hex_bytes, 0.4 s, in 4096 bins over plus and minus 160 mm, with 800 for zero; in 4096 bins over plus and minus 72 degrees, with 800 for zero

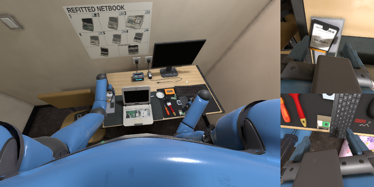R 401 748 285, 0 100 0, 91 0 41, 94. L -304 811 457, -1 100 -8, 100 1 1, 88. Base. Head -5 60. Camera 1614, 0 87 50, 100 0 0

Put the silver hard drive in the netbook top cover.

8008008008008008000008BE77882C80280F8AB0F2800800800800800
